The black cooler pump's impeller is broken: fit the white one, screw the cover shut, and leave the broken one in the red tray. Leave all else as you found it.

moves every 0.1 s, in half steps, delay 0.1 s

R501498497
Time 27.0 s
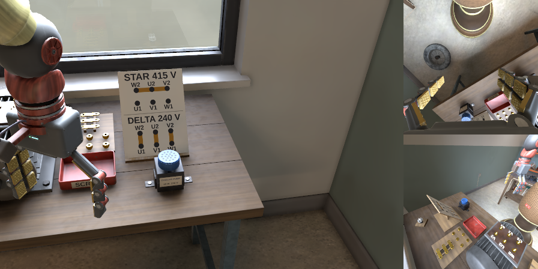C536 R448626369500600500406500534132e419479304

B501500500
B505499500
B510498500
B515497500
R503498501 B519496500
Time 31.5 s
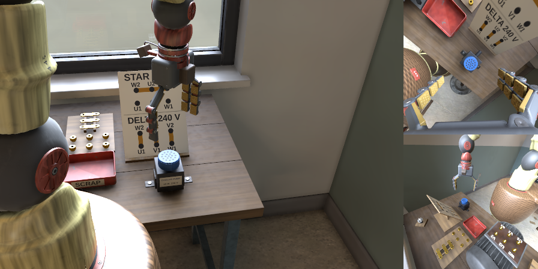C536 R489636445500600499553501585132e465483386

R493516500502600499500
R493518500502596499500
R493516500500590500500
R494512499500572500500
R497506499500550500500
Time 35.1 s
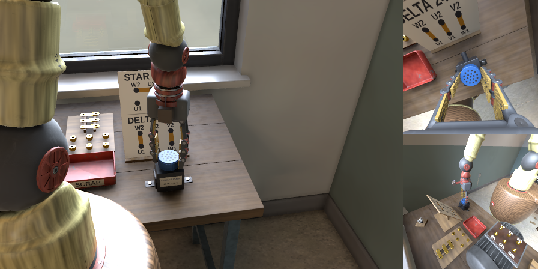C536 R487660446500600500599500488053e470497402

hold
hold
R503496498500474500500
R503496498500446500500
R503496498500418500500
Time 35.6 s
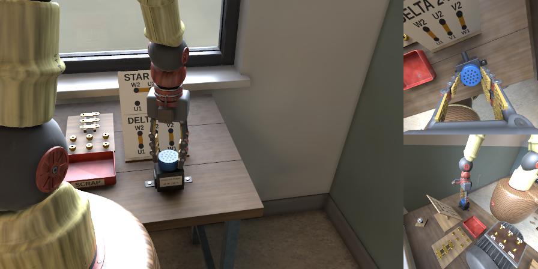C536 R487660446500600500600500494052e470497402

R503496498500398500500
R503496498501388502500
R503496498501386502500
R503496498500388500500
R503496498500388500500
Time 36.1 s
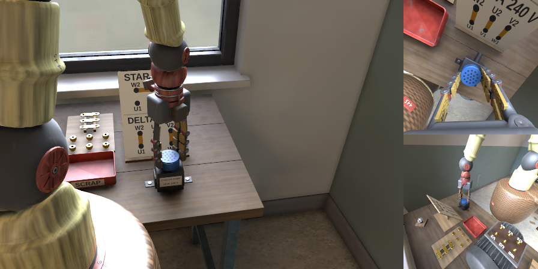C536 R487660446500600500567500574052e470497402

R503496498500388500500
R503496498500388500500
R502496496500386500500
R502496496500386500500
R502496496500388500500
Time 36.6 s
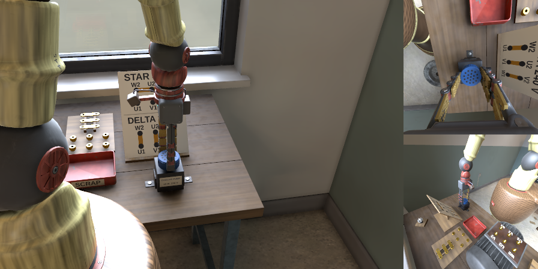C536 R487660446500600500472500596052e470497402

R502496496500388500500
R502496496500388500500
R502496496500388500500
R501496494500388500500
R501496494500388500500
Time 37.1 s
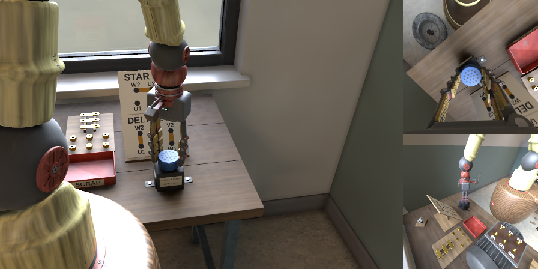C536 R487660446500600500407500536052e470497402

R503496493500388500500
R504496495500388500500
R504496495500388500500
R504496495500386500500
R504496495500386500500
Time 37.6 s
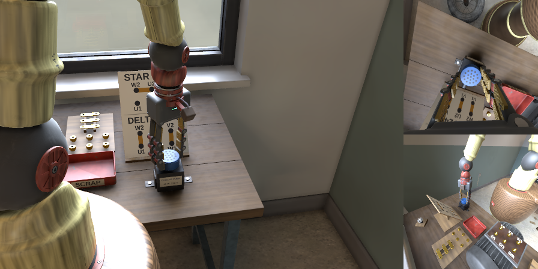C536 R487660446500600500427500431052e470497401

R504496495500388500500
R504496495499388498500
R504496495501388497500
R505496497502388499500
R505496497502392499500
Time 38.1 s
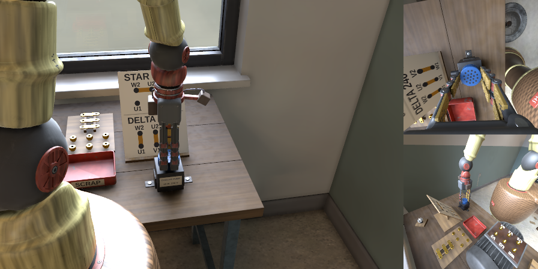C536 R487660446499600500521500402052e470497401

R505496497502408499500
R505496497502430499510
R505496497502460499509
hold
hold
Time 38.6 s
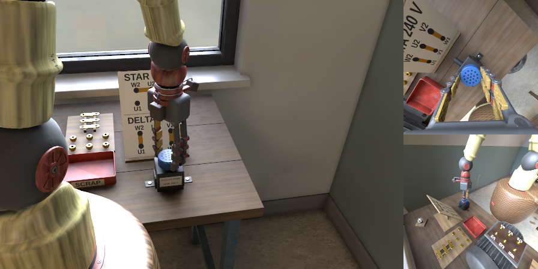C536 R487660446500600500580500440052e470497401

hold
hold
R499498498500506500500
R499498498500534500500
R502498499500568500500
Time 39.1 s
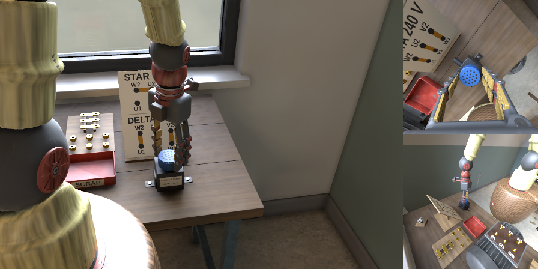C536 R487660446500600500580500440061e470497401

R502496499500590500500
R501496497500600500500
R501498497500604500500
R501498497500604500500
R502498499500604500500
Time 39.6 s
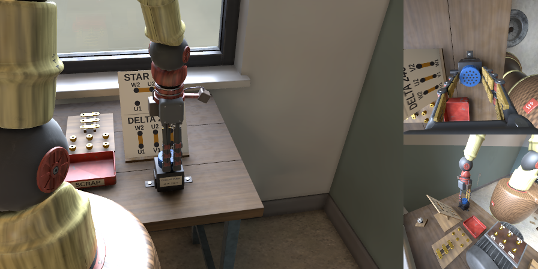C536 R487660446500600500513500401061e470497401

R502496499500604500500
R501496497500604500500
R501496497500604500500
R501498497500604500500
R501498497500604500500
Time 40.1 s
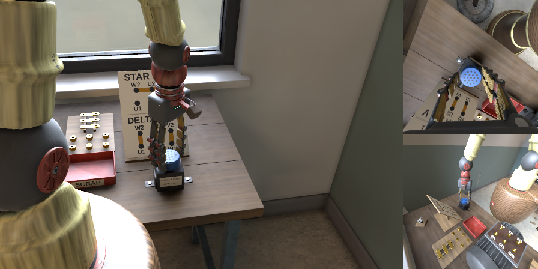C536 R487660446500600500426500432061e470497401

R501498497500604500500
R501496497500604500500
R502496499500604500500
R502496499500606500500
R501498497500606500500
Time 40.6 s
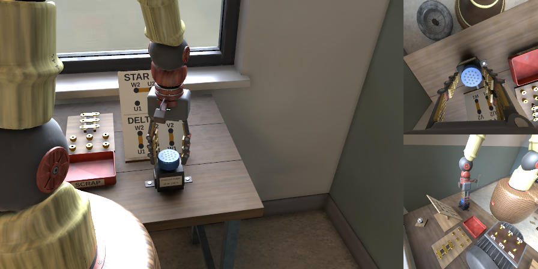C536 R487660446500600500402500521061e470497401

R501498497501604502500
R499496498501604502500
R501496497500602500500
R501496497500596500500
R501498497500584500500
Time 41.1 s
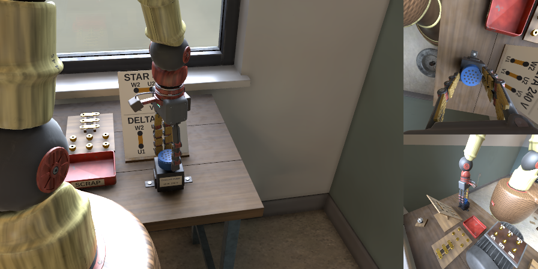C536 R487660446500600500462500592061e470497400

R501498497500552500500
hold
hold
R502496499500498500479
hold
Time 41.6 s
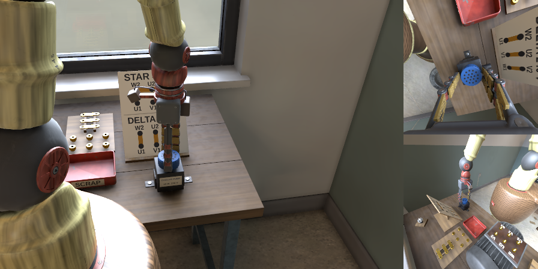C536 R487660446500600500501500600061e470497401

hold
hold
hold
hold
hold
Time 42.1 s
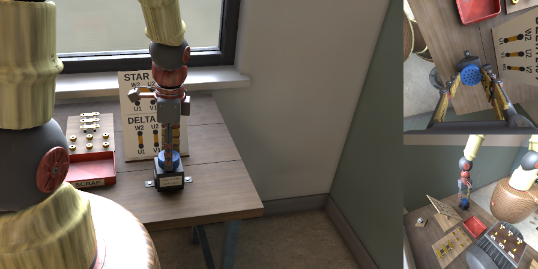C536 R487660446500600500500500600053e470497401

hold
hold
hold
R499498496500476500500
R499498496500448500500
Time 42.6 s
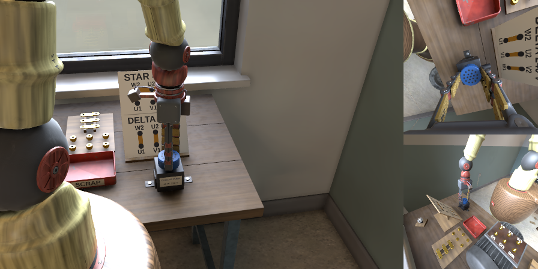C536 R487660446500600500499500600053e470497401

R499496496500420500500
R499496496500402500500
R499496496500394500500
R501496494500392500500
R501496494500392500500
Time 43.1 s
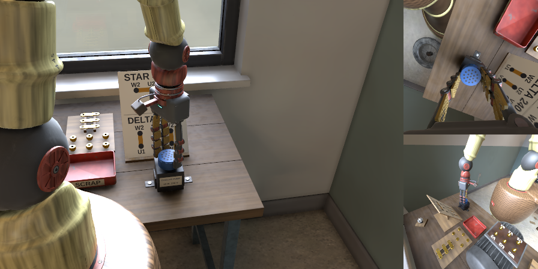C536 R487660446500600500427500569053e470497400

R501496494500392500500
R503496493500392500500
R503494493500392500500
R503494493498392501500
R503494493497392499500
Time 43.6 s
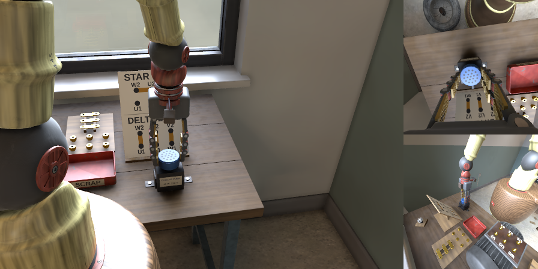C536 R487660446500600501403500477053e470497400

R505494492499392498500
R506494494499392498500
R506494494499392498500
R506494494499392498500
R507494496499392498500
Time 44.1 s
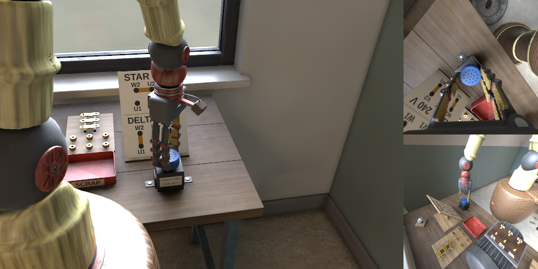C536 R487659446499600500465500406053e470497400

R507494496501394497500
R507494496501394497500
R508494497501394497500
R508494497502406499500
R506494498502424499500
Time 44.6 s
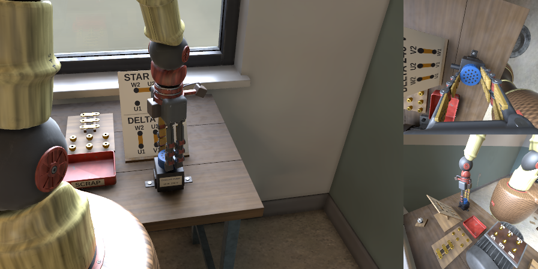C536 R487659446499600500557500418053e470497400

R506490498501448497500
R504488499501470497500
R504490499502486499500
hold
hold
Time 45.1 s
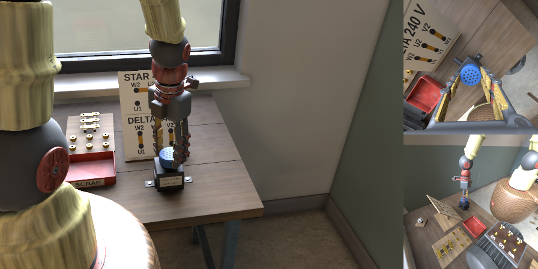C536 R487658446500600500581500441053e469496399

hold
hold
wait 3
R503472501500516500500
R507450503500534500500
R525450512500546500500
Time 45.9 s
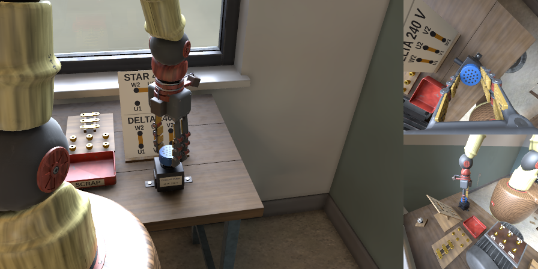C536 R488655446500600501576500435053e469495398

R547470524498552501500
R575490542498562501500
R595504555500570500500
R598516556500576500500
R589526549501574497500
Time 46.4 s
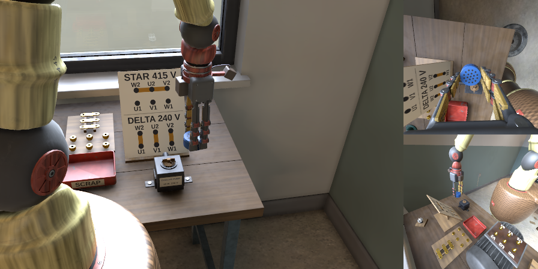C536 R505651456499600500530500405053e475496399

R562554533501548497500
R535580518502520496500
R512588504
R500576500
R496554498502498499500
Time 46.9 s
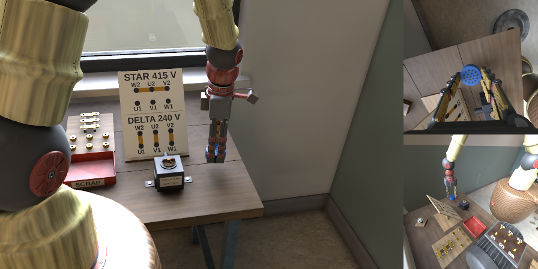C536 R517669463500600499500499400053e487511411

R498534497
R498516497
hold
hold
hold
R499502498
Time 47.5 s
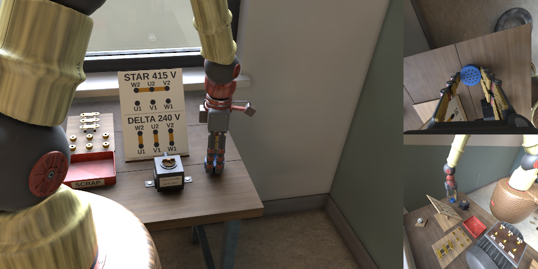C536 R517676463500600500501500400053e489517414

R499506498
R499496498
hold
hold
hold
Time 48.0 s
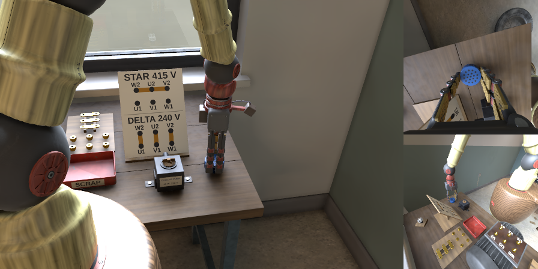C536 R517676463500600500501500400053e489517414

hold
hold
R502498499500500500513
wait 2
R499496498
R499496498
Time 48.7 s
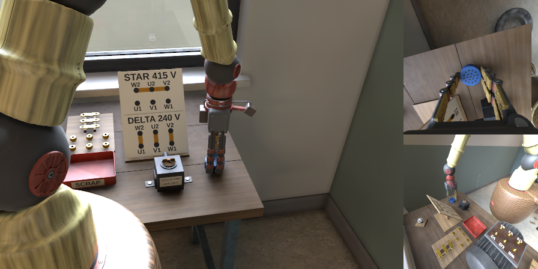C536 R517676463500600500501500400059e489517414

hold
hold
hold
R499470498
R499440498500498500500
R495408496502496499500
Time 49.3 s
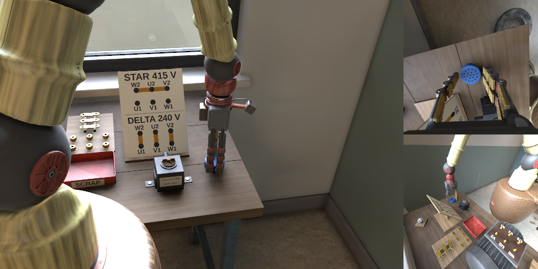C536 R517672463500600500501500400066e488516413

R485398488500494500480
R461410477500494500500
R436438463498494501500
R411468448498494501500
R401488443
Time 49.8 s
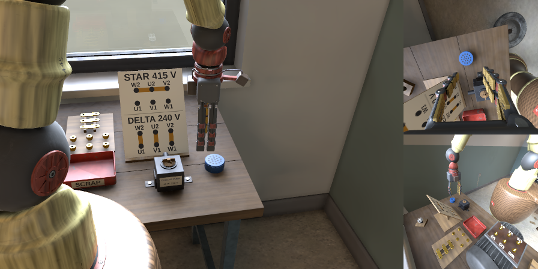C536 R507652457501600501506501400065e479499402

R406500444499496503500
R423506452499496503500
R452518469
R476532485
R494536494
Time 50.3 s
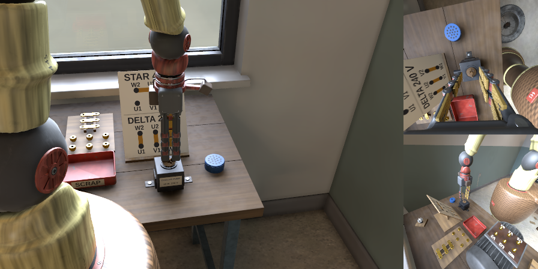C536 R488653446501600501509501400046e468494396

R501534497500500500477
R501520497
hold
hold
hold
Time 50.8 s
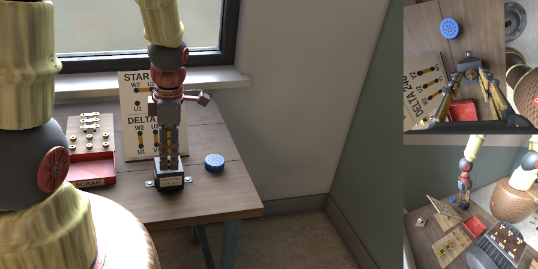C536 R487660446500600500509500400045e469498400

hold
hold
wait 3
R501498497500500500490
hold
hold
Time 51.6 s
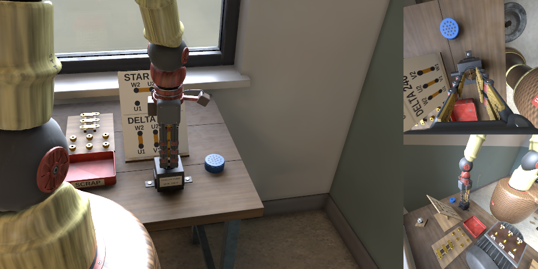C536 R487660446500600500509500400029e469498400

hold
hold
hold
R501472497500498500500
R501448497500496500500
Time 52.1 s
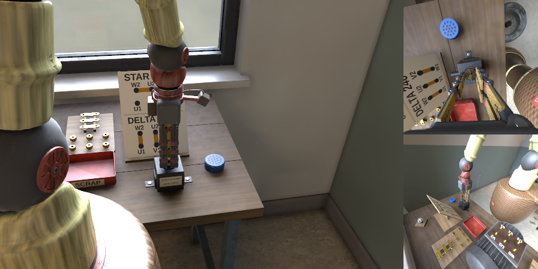C536 R487660446500600500509500400029e469498400

R494430499500496500500
R484432498501494502500
R459450503501494502500
R431476504498494501500
R408492505498494501500
